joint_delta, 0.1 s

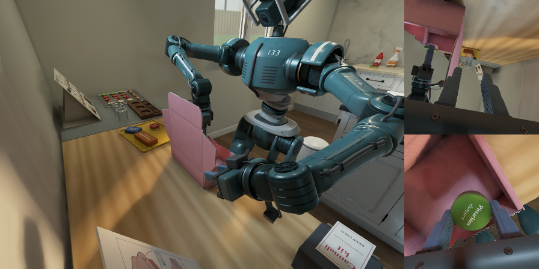R joints 101 18 -115 107 94 -66 108, 390 -28 91, 1 2 -100, -38 -93 -2, 54. L joints 77 52 -85 60 147 -79 87, 547 256 173, -1 -87 -49, 100 -1 -1, 30. Torso joints 452. Base. Camera 780 526 481, -51 -71 -49, -82 57 1

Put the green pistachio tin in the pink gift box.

R459487477481456527511496 L500501500501500500500500
